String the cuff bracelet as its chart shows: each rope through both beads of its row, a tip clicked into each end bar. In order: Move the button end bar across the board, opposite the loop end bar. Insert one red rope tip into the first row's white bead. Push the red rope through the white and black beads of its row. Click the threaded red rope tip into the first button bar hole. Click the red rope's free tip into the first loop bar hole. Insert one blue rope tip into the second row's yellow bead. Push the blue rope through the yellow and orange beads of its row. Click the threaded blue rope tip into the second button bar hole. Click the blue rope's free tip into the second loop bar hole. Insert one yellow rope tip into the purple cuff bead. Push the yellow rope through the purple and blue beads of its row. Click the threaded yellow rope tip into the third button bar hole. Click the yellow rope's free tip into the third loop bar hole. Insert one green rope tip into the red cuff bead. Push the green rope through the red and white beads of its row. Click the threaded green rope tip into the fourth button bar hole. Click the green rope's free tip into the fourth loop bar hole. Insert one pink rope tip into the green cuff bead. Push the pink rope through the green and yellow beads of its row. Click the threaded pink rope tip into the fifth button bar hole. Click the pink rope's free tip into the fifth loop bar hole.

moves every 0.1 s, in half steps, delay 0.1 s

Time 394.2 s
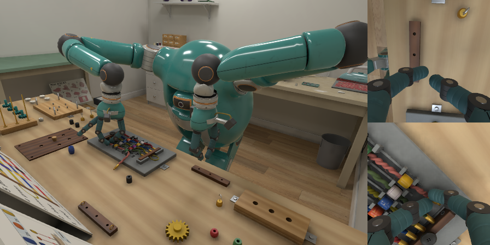C524 R439601428489599498402489483041t500497642i512508645m488604628e392530481 L515584386504600505439506421048t500509645i512491646m488397628e586509377

Ri500483490
Ri500481489
hold
hold
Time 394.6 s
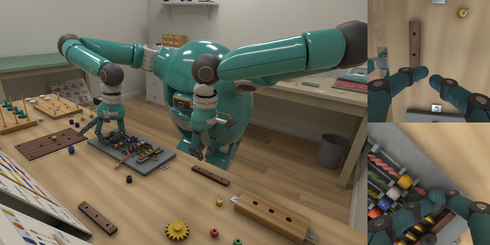C524 R439601428489599498402489483040t500498641i512508644m488604628e392530481 L515584386504600505439506421048t500509645i512491646m488397628e586509377

hold
hold
R503498503500512500500
R505496506500522500500
